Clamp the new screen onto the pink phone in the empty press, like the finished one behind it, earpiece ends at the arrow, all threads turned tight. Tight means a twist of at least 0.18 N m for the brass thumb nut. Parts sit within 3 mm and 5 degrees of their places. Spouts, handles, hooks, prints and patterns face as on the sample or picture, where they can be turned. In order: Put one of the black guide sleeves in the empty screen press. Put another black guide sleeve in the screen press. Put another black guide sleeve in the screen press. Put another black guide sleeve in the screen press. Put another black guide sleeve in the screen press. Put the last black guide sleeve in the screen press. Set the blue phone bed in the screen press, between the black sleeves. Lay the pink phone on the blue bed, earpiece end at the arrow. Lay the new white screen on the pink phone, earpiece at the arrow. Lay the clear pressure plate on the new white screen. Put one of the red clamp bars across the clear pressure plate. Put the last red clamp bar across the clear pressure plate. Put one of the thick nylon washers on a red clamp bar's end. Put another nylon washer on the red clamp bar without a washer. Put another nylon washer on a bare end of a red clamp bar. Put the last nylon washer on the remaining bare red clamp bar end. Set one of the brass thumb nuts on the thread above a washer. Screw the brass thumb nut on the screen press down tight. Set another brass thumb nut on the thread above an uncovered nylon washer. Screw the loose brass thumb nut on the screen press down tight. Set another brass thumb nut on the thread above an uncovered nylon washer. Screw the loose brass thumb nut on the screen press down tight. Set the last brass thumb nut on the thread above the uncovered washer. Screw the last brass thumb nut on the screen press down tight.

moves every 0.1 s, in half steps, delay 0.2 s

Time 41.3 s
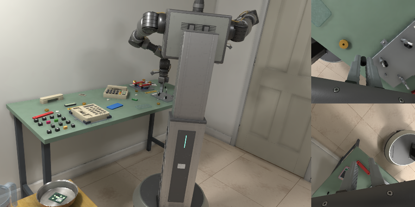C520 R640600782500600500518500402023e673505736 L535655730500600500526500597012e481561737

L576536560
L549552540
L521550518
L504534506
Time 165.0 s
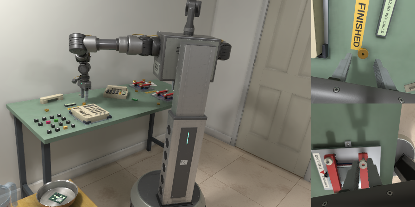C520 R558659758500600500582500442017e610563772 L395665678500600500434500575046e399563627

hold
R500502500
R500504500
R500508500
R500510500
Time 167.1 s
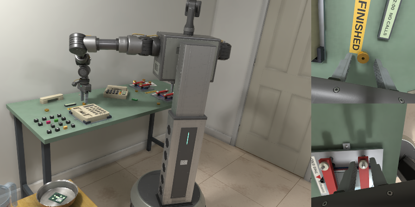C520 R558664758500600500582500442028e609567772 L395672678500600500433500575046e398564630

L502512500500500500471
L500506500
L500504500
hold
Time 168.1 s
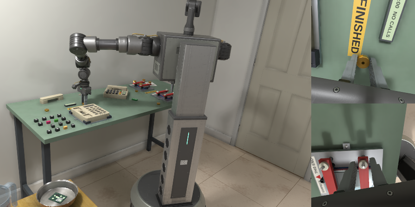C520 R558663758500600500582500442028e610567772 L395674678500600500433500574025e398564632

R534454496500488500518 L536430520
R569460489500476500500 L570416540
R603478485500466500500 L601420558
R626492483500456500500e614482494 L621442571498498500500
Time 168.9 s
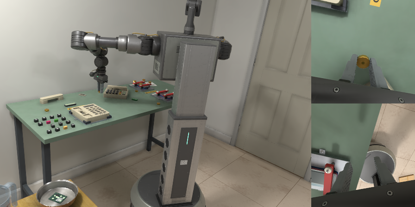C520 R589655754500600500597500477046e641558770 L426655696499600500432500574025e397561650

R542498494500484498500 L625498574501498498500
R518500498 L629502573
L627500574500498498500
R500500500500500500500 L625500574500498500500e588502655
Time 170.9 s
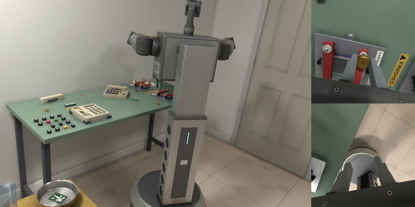C520 R600655752500600500600500490046e651558767 L524658753500600500430500571025e472563739

L500502500
L498506500
L500508498
L500510498
L500510500
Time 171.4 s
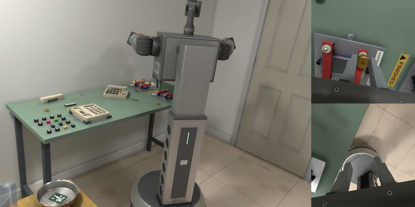C520 R600655752500600500600500490046e651558767 L524659753500600500430500571025e472564739

L500510500
L500506500
hold
hold
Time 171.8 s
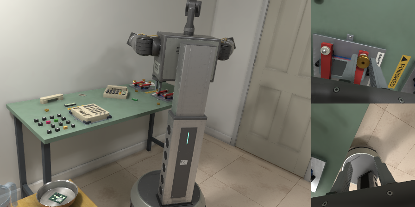C520 R600654752500600500600500490046e651558767 L524661753500600500430500571025e472565739

L500504500500548500500
L500504500500598500500e511478503
L500504500500626500500
L500504500500630500500
L500504500500632500500e514470505
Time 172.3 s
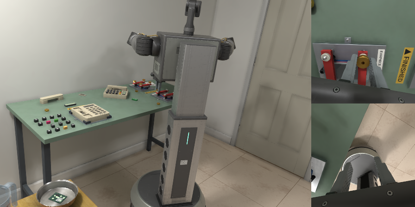C520 R600654752500600500600500490046e651558767 L524661753500600500464500593025e473562739

L500504500500622500510
L500504498500582500509
hold
L500500500500508500500
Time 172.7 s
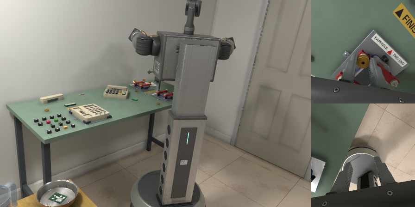C520 R600655752500600500600500490046e651558767 L524661753500600500545500589033e476557740

hold
L497500495
L495500489
L502500485
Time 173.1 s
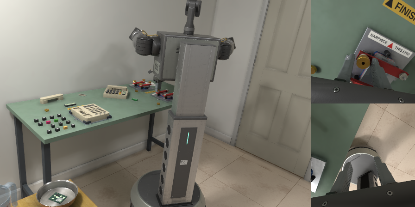C520 R600654752500600500600500490046e651558767 L524661753500600500552500585034e476557740

L514500480
L514500472
L508500465
L495498462
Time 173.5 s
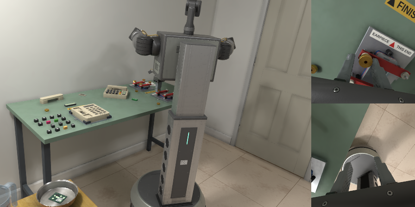C520 R600655752500600500600500490046e651558767 L526661751500600501552499585035e477557740

L479498466
L470500479
L469500491
L468500504e476492496
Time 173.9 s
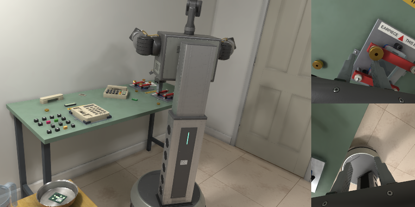C520 R600654752500600500600500490046e651558767 L525661745501600500552500585034e474557739

L466502514e476488496
L470502522
L473500523
L482500527
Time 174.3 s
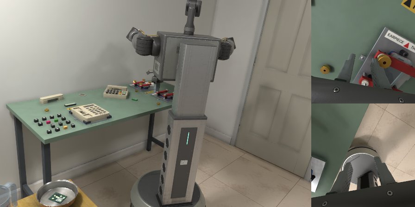C520 R600654752500600500600500490046e651558767 L520661744500600500552500585034e470556738

L491500531
L504500534
L518500531
L526500520
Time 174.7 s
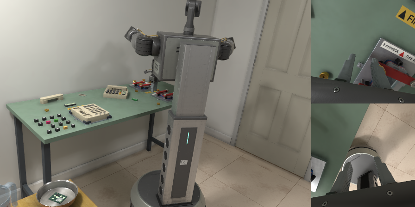C520 R599654752500600500600500490046e651558767 L516661749500600500552501585034e469556738

L531500511
L536500497
L539500484
L535500475
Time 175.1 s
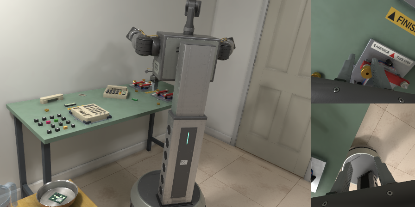C520 R599655752500600500600500490046e651558767 L519661754499600501551500586035e473556739

L527500475
L518500471
L508500467
L493500465
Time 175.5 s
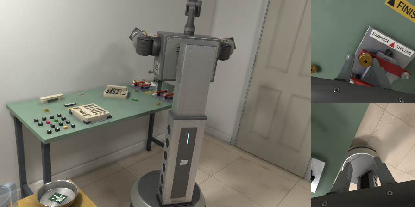C520 R600655752500600500600500490046e651558767 L526661751500600501552499585035e477557740

L479500466
L469500477
L468500489
L468500504
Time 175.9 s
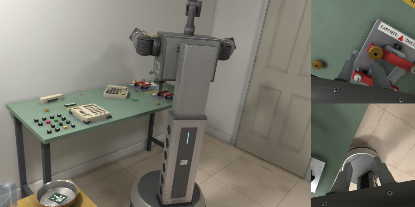C520 R600655752500600500600500490046e651558767 L526661745500600500552499585034e474558739

L468500514
L470502522
L473500523e483490496
L480500528e493492498
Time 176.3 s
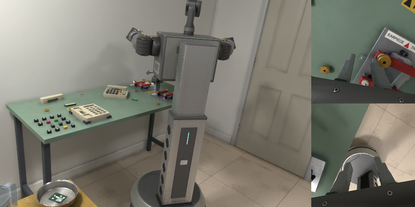C520 R600654752500600500600500490046e651558767 L520661744500600499552500585034e469557738

L491500531e500494500
L504500534
L518500531
L526500522
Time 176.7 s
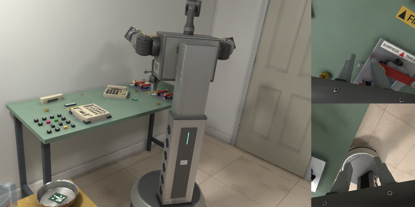C520 R599654752500600500600500490046e651558767 L516661749500600500552501585034e469556738

L531500511
L536500497
L537500485
L535500475
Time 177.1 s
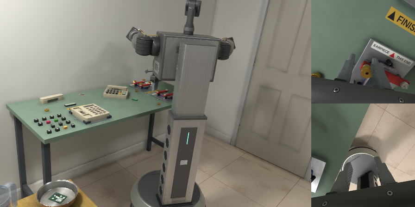C520 R599655752500600500600500490046e651558767 L519661754499600501551500586035e473556739

L526498473
L518500471
L506500468
L493500465
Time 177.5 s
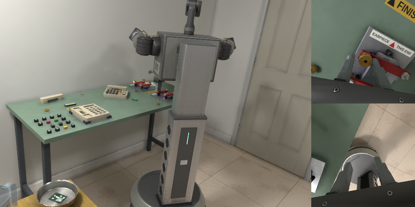C520 R600655752500600500600500490046e651558767 L526661751500600501552499585035e477557740

L482500467
L472500478
L468500489
L467500502
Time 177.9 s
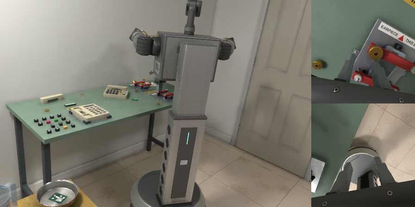C520 R600654752500600500600500490046e651558767 L525661745500600500552500585034e474558739

L466500513
L470500512
L473500507e478492495
L472500513e484488496
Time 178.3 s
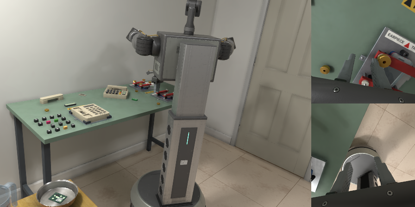C520 R600654752500600500600500490046e651558767 L520661744500600500552500585034e469557738

L476500527e489492497
L489500540
L506502542
L524500537
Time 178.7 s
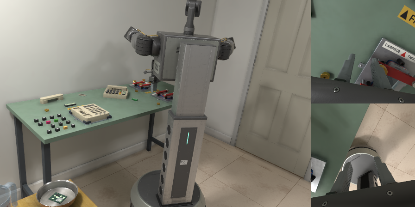C520 R600654752500600500600500490046e651558767 L515661748500600500552500585034e467556738

L535500526
L543498506
L541498492
L526498489
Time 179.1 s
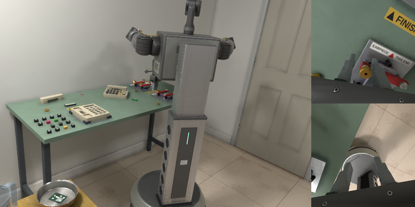C520 R600655752500600500600500490046e651558767 L520662755500600500552500585034e473557739

L511500495
hold
hold
hold
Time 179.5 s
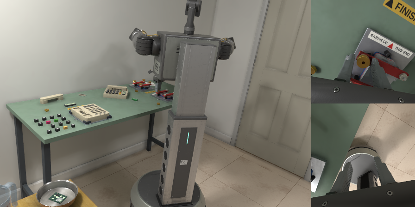C520 R600655752500600500600500490046e651558767 L524661753500600500552500585034e476557740

L500500498500454500504
L500500498500408500500e489518499
L498500500500384500500
L500500500500382500500
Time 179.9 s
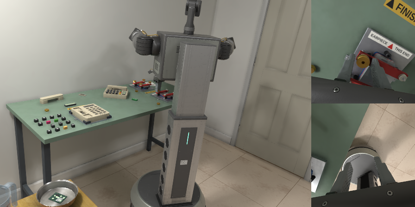C520 R600655752500600500600500490046e651558767 L524661753500600500535500594034e475559739

L500500500500380500500
L500500500500380500500e486526495
L500500500500380500500
L502500500500388500479
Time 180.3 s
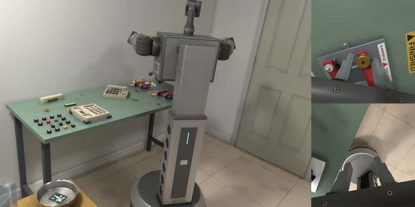C520 R600654752500600500600500490046e651558767 L524662753500600500456500590038e472565739

L500500498500426500500
L500500500500468500500
L500500500
L500500500500506500500
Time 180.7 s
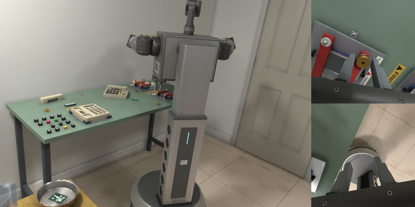C520 R600655752500600500600500490046e651558767 L524661753500600500411500546026e471569738

L500500500500538500500e505484503
L500500500500572500500
L500500500500592500500
L500500500500596500500
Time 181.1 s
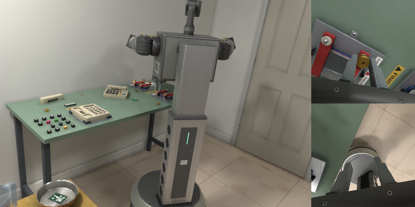C520 R600655752500600500600500490046e651558767 L524661753500600500419500559025e472566738

L500500500500596500500
L500500500500598500500e514474505
L500500500500596500500
L500500500500596500500
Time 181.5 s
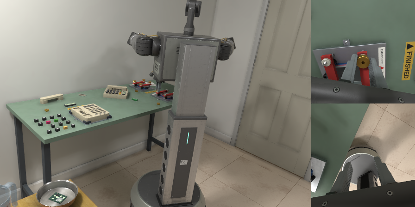C520 R600654752500600500600500490046e651558767 L524662753500600500472500596025e473563739

L500500500500598500500
L500500500500598500500e513472503
L500500498500596500500
L500500498500596500500
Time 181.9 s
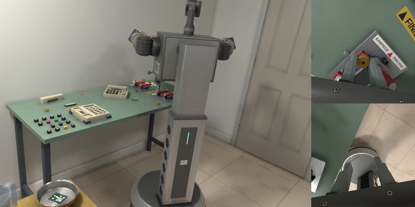C520 R600655752500600500600500490046e651558767 L524662753500600500538500593025e476558739

L500500498500596500500
L500500498500598500500
L500500498500596500500e515476501
L500500498500598500500
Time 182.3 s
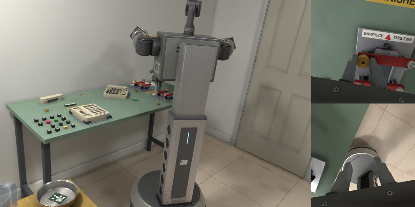C520 R600655752500600500600500490046e651558767 L524662753500600500587500550025e478554740

L500500498500598500500e508486500
L500500498500596500500
L500500498500596500500e500498500
L498500499500598500500e498506500
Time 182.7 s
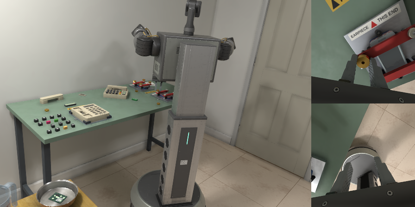C520 R600655752500600500600500490046e651558767 L524662753500600500599500485025e481550740

L498500499498596500500
L500500500500500500500e500500500
hold
hold
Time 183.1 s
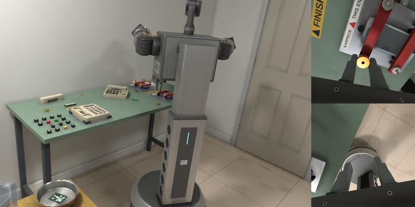C520 R600655752500600500600500490046e651558767 L524662753500600500573500431025e481550740

hold
hold
L500500500500500500500
L500500500500516500500
L500500500500534500500e500502500
